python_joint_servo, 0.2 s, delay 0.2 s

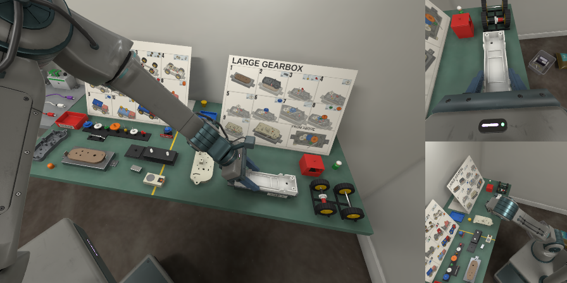R joints -45 50 -41 116 -56 17 -50, 588 -38 51, 39 -61 -69, -84 -55 1, 56. Torso joints 500. Camera 266 -129 550, 51 42 -75, 67 -74 5
arm.servo_j([-0.792, 0.879, -0.723, 2.017, -0.984, 0.304, -0.878])
arm.gripper.move(0.056)
torso.move(0.500)

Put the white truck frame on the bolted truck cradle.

arm.servo_j([-0.800, 0.924, -0.736, 2.014, -0.990, 0.273, -0.842])
arm.gripper.move(0.045)
